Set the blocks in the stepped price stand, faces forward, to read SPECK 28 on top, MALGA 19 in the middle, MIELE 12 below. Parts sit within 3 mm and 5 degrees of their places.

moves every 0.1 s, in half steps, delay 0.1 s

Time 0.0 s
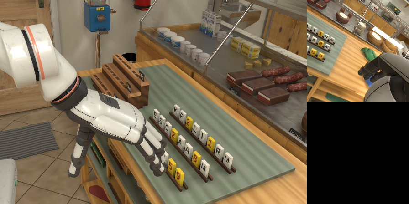C530 R486610382500600501596500527136t521485675i530648677m506649678r482650673l460647646e368553421

hold
B501503502
B505512506
B511524511
B516536516
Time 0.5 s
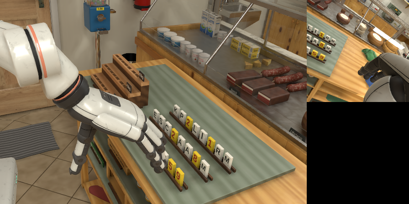C530 R488610392500600501596499529136t521484675i530648677m506649678r482650673l460647646e369553427

B519545520
B522552523
B524556525
B524558527
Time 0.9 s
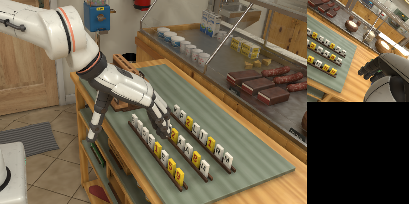C530 R491610422500600501594500535136t521484675i530648677m506649678r482650673l460647646e370553451

B523556526
B522553524
B519547521
B515537517
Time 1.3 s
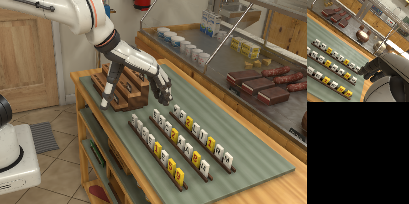C530 R492610460500600500591500542136t521484675i530648677m506649678r482650673l460647646e370553476

B511526513
B507515507
R500500496
hold
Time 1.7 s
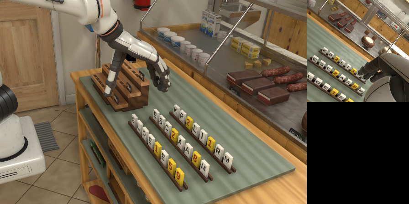C530 R492610468500600500590500544136t521484675i530648677m506649678r482650673l460647646e369553485

hold
hold
hold
hold
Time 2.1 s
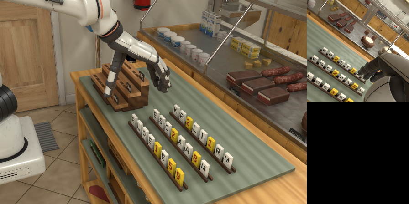C530 R492610467500600501590500544136t521484675i530648677m506649678r482650673l460647646e369553485

Ri501500500r500491501l500499501
Ri502500500m502500500r500454496l502475509
Ri503500500m503500500r502415462l507431500
Rr503426433l510413463
Rr502463432l506443435
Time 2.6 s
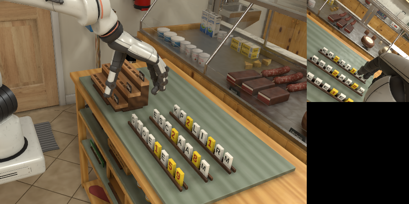C530 R492610467500600501590500544136t521485675i532648677m508649678r484575650l465592652e369553485

Rl502482444
Rr501499488l500501475
Rr501500497l501500497
R496496489501500498500t500505501i501492501m500495500r501500498l501500497
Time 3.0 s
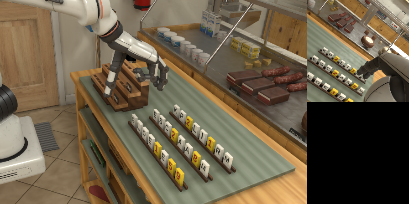C530 R492610468500600501590500544136t521484675i533648677m509649678r486557596l469555587e369553485

R486488469503500493500t500510501i501487501m500489500r500500498
R476480442505500489500t500512501i500487500m500488500
R468472418505500489500t500513500i500489500m500488500
R465468406505500489500t500512500i500488500m500488500
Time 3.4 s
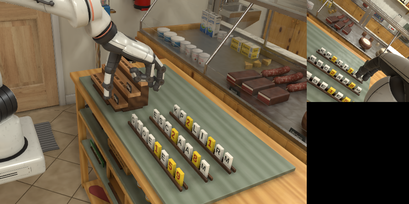C530 R489607459506600503590493544118t522496677i534633678m509637678r486557594l470555585e368553487

R463466401505500489500t500512500i500488500m500488500
R461466400504498491500t500513500i500488500m500488500
R464468403506498492500t500512500i500488500m500488500
R469472412506500492500t500511500i500488500m500488500
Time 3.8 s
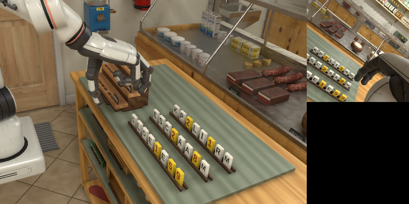C530 R480598435517598508588481544082t522514677i534616678m508619678r486557594l470555585e374552485

R476480433504500491500t500510500i500488500m500488500
R485488462503500495500t500510500i500488500m501488500
R492496485t500509500i500488500m501488500
R499498497t500509500i500488500m500488500
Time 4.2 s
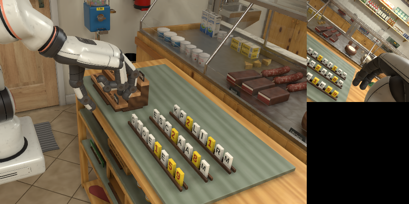C530 R477595425522597511587475543057t522526677i534602678m509605678r486557594l470555585e377552482

Rt500510500i500489500m500488500
Rt500510500i500494500m500494500
R499500502500500500500t500510500i500497500m500495500
Rt500503499i500497499m500497499
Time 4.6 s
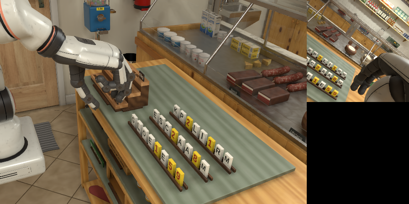C530 R477595425521597511587476544033t522537677i534590678m509593678r486557594l470555585e377552482

Rt501514496i499492498m499490497r500501497l500501497
Rt500503500i500501500m500498500r500501500l500501500
R499502502t500507498i499498499m500498499r500500499l501500499
R499512502t499494502i501504501m500503502r500500502l501500501e500512500
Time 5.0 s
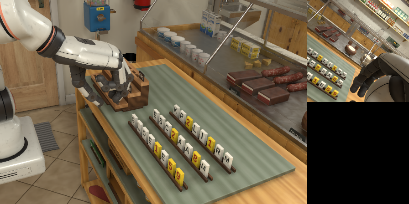C530 R477595425522597511587476543019t522546675i533587677m509587677r486557593l469556584e377552482

R500524500t499500500i500499500m500499500r500500501e500526500
R500536500t501509498i500496499m500495498r500500497l500500498e500538500
R500546500t500499501i500502501m500501501r500500501l500500501e500542500
R499554502m500503501r500500501e499544502
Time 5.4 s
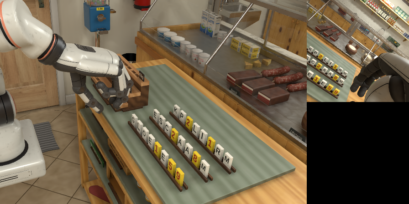C530 R477602425521597511587476543013t522551674i533584677m509585676r486557592l470556583e377559482

R501548503e499544502
R501542503i500501500e500542500
R500540500e500542500
R500538500e500540500
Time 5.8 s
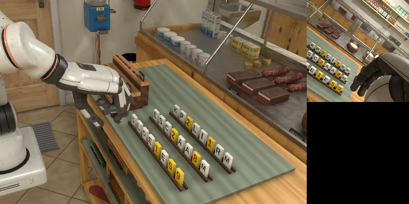C530 R477613425521597511587476544024t521544677i534589678m509589678r486557594l470556585e377569482

R499538502e500540500
R499540502e500540500
R499538502e500540500
R500536500e500540500
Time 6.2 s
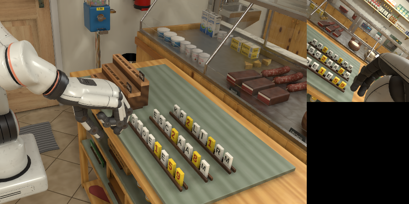C530 R477622425521597511587476544024t521544677i534589678m509589678r486557594l470556585e377578482

R500538500e500542500
R500532500e500542500
R499518502e500532500
R499504502
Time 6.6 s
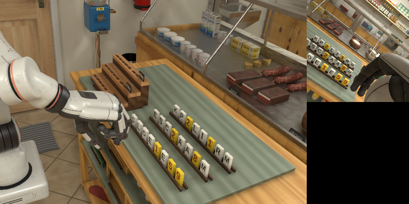C530 R477629425522597511587476543024t521544677i534589678m509589678r486557594l470556585e377586482

hold
hold
hold
hold
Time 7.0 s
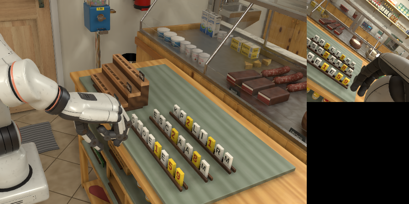C530 R477629425522597511587476543024t521544677i534589678m509589678r486557594l470556585e377586482

R511506519
R526514539
R541520559
R551524575
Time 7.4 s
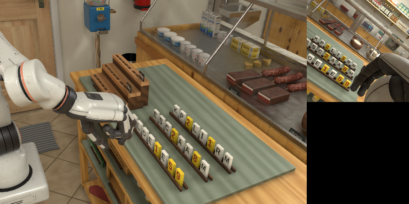C530 R482632433521597511587476544024t521544677i534589678m509589678r486557594l470556585e375586484

R556528586
R558528587
R557528589
R559530590
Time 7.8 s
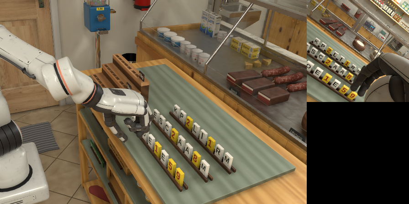C530 R495638451520597511587477544024t521544677i534589678m509589678r486557594l470556585e372586485

R559530590
R558530587
R559530590
R558530587
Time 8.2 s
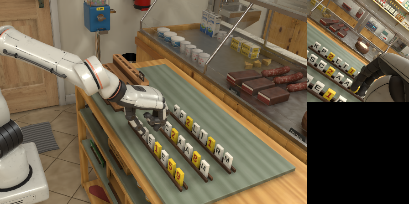C530 R508645470520597511587477544024t521544677i534589678m509589678r486557594l470556585e374586483

R558528587500498496500
R559530590
R560528588
R560528588
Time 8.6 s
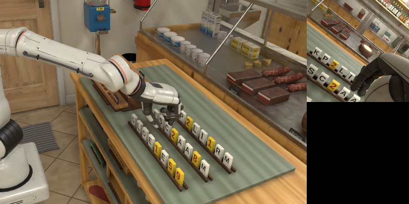C530 R523652491520597510587478545024t521544677i534589678m509589678r486557594l470556585e381586481

R558528587
R558530587
R558530587
R558530587
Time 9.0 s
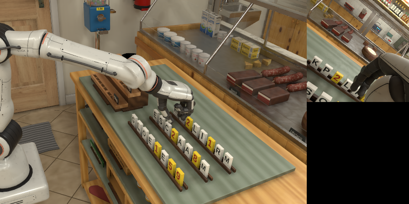C530 R534658507520597510587477545024t521544677i534589678m509589678r486557594l470556585e393588482

R556530586
R554530583
R544528565
R530522545
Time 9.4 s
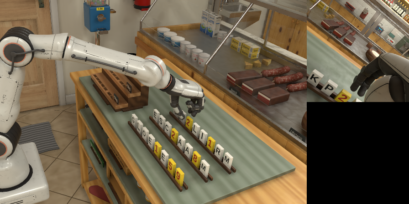C530 R547666525520597510587477545024t521544677i534589678m509589678r486557594l470556585e406591485

R515512525
hold
hold
hold
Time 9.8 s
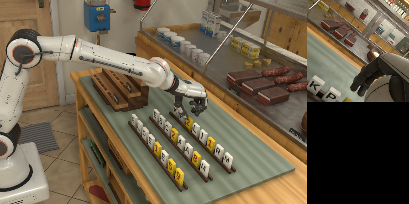C530 R548667527521597511586476544024t521544677i534589678m509589678r486557594l470556585e408592486

hold
hold
R499496497
hold
hold
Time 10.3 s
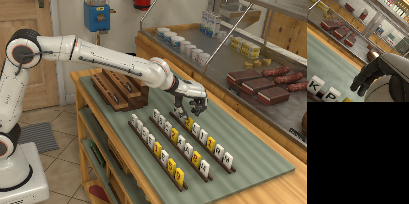C530 R548667527522597511586476544024t521544677i534589678m509589678r486557594l470556585e408592486

R496496498
hold
R498498499
R498504499
R496514498
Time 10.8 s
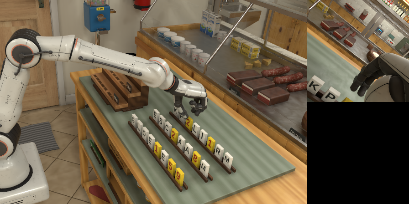C530 R548667527522597511586476544024t521544677i534589678m509589678r486557594l470556585e408592486

R497522496
R497526496
R496524498t500506500i500495500m500496500
R498518499
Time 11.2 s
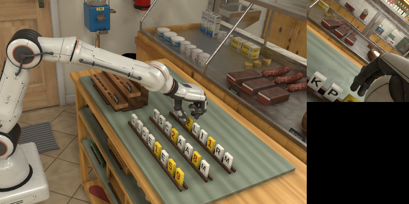C530 R548673527521597511586476544022t521545677i534588678m509588678r486557594l470556585e409592486

R498510499t500505500i500494500m500496500
Rt500505500i500494500m500496500
Rt500504500i500494500m500496500
Rt499500500i500496500m500496500
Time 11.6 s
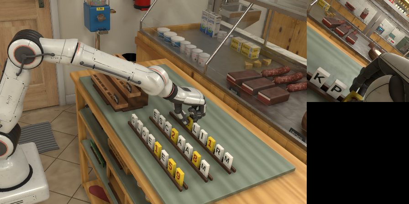C530 R548674527522597511586476544011t521550677i534582679m509583678r486557594l470556585e410593486

Rt500504499i499497499m500499500l500500499
Rt501512496i499495498m500497498r500500497l500500497
Rt502519494i498492497m500495497r500500496l501500496
Rt502520493i498491496m499493496r500500496l501501496
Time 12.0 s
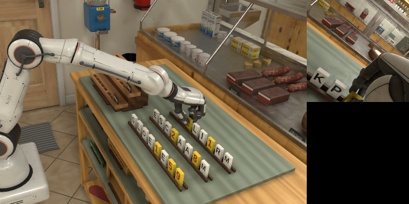C530 R548674527521597511586476544008t521552677i534580679m509582677r486557591l470556582e410593486

R498488499i498490496m499492496r500500496l501501496
R498470499m499492497r500500496l501501497
R497442501r500501496l501501497
R495420502r500501496l500501497
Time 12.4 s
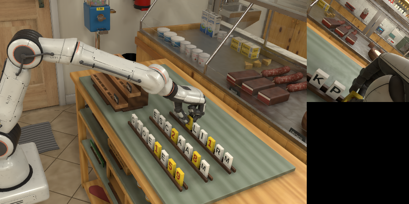C530 R548670527521597511586476544007t521552676i534580678m508581677r486557587l470557578e408592486

R484404506
R472402513r499501496l500501497
R453412524
R435428535497500501500r499501497l500501497
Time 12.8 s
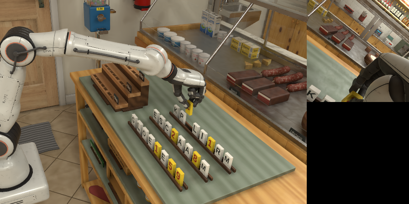C530 R544651529522597511586476544007t521552676i534580678m508581677r486558582l470558574e400589486

R420450542496500500500
R412474547495500502500r500502498
R408492549495500502500
R407498551495500502500
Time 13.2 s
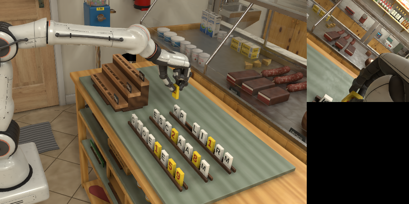C530 R526642539522597508587477544007t521552676i534580678m508581677r486560580l469559572e385587484

R405496550
R406496548496500503500
R408498549495498502500
R406498553495498502500
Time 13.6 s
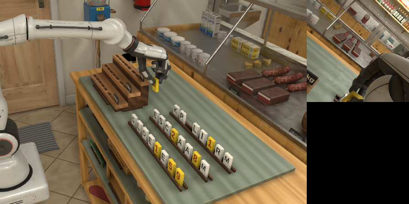C530 R504642551522597504587478545007t521552676i534580678m508581677r486560579l469559572e373586479

R404498552496500503500
R405498550496500503500
R405500550496498503500
R407506551496498505500
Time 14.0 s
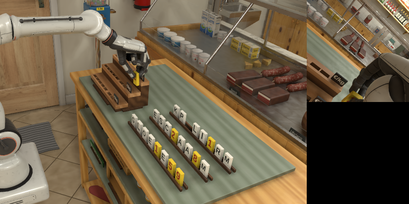C530 R484641562522597501587479545007t521552676i534580678m508581677r486560579l469559572e367587472

R411520548496498505500
R422544543496500503500
R437566534
R461582521
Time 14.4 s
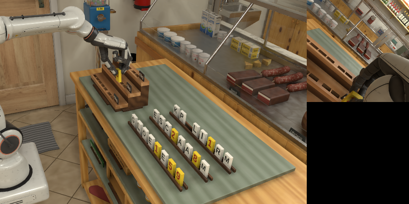C530 R467649571522597499587481546007t521552676i534580678m508581677r486560579l469559572e367588468

R480582510
R492564503
R498538499
R499514497
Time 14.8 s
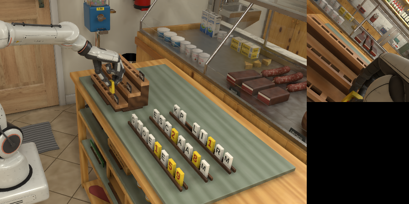C530 R464664573521598499587482546007t521552676i534580678m508581677r486560579l469559572e369587469

hold
hold
hold
R503502495500502500500
R504506491499504497500
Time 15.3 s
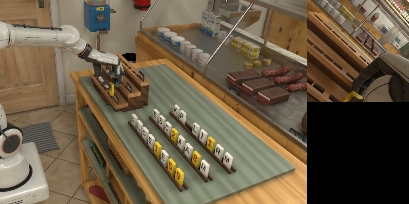C530 R464664573521598499587482546007t521552676i534580678m508581677r486560579l469559572e369587469

R503510493
R501510498500502500500
R501510498
R498508499
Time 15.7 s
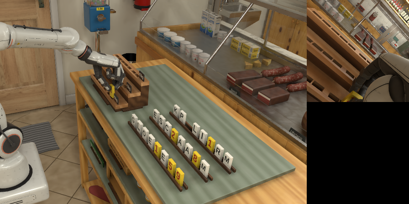C530 R465666572522598498588481544007t521552676i534580678m508581677r486560579l469559572e369587469

R498504499502500501500
R500504500504500502500
R503506493511500505500
R506508487516500508500
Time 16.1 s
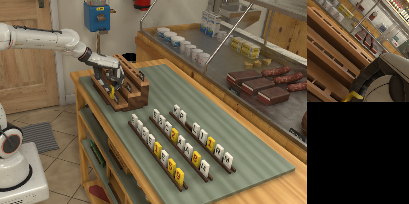C530 R465668572521598500588481544007t521552676i534580678m508581677r486560579l469559572e368588469

R505504489513500506500
hold
hold
R499506497
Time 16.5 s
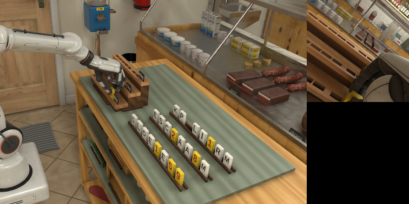C530 R465669571517598507589481542007t521552676i534580678m508581677r486560579l469559572e366588468

R499512497502502501500
R501512498
R501508498t501514496i499492498m500494498
Rt500505499i500497499m500498499
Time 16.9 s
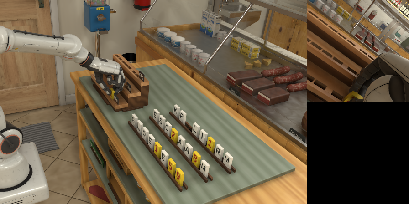C530 R465671571517598508589481541007t521552676i534580678m508581678r486560579l469559572e367588468

Rt500499500i500501500m500501500
R498500499i500502500
Rt500499500i499502500m500502500
R499500497t500498500i500502500m500502500
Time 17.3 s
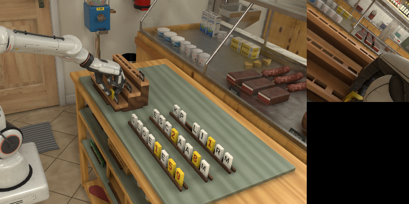C530 R465671571517598508589481541011t521550677i534582678m508583678r486560579l469559572e367588468

Rt500496500i500503500m500504500
hold
Rt500498500
hold
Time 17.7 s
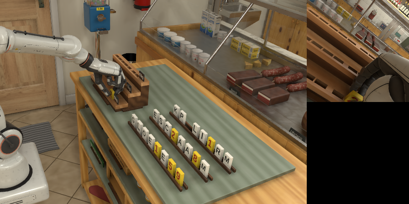C530 R465671571517598508589481541017t521547677i534585678m508585677r486560579l469559572e367588468

hold
Rm500503501
R498494499t500499500i500503500m500505501r501499501l500499501
R499478497t500497500i500504500m500507501r500500505l500498505
R503458493r500498505
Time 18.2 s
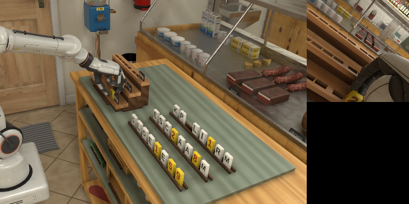C530 R464669571517598508589481541022t521545677i534587678m508590678r487559581l469558574e366588467

R515444474500498500500m500502500r500498510l501498508
R527440453m500498500r500498507l501500505
R540458430r500499506l500501504
R547480414501500498500r499500503l500500502
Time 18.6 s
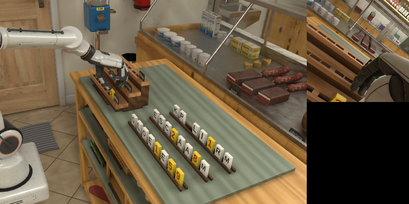C530 R471658559517598508589481542024t521544677i534589678m508590678r486557591l469557582e360589465

R553498408r499500503
R553506408501498498500r500500502l501499501
R553508408l501499501
R551510407499500497500l501499501
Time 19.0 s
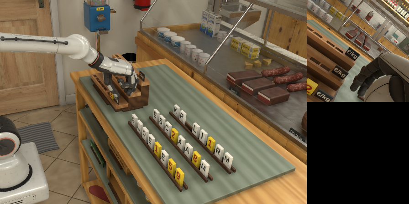C530 R481659542518598510588480543024t521544677i534589678m508590678r486557594l470556583e353591469

R551510407500500496500l500499501
R553510408l500500501
R553508408499500497500
R552508409
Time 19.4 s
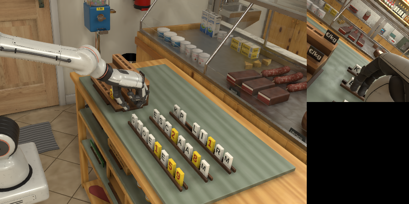C530 R492661522519598511587478543024t521544677i534589678m508590678r486557594l469555585e353590477

R550510409499498497500
R549510410
R552508409499500497500
R552510409
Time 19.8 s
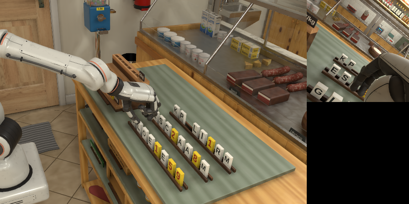C530 R505663500521597512586476544024t521544677i534589678m508590678r486557594l469556585e363587483

R550512413
R546512418
R537514431
R527514453
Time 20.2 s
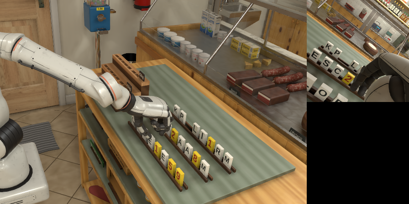C530 R513665485520597512586477544024t521544677i534589678m508590678r486557594l469556585e377586482

R513508477
R503502495
hold
hold
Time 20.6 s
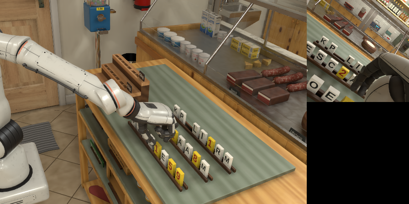C530 R515667481521597511587477544024t521544677i534589678m508590678r486557594l469556585e379586481

hold
hold
hold
R498500504
hold
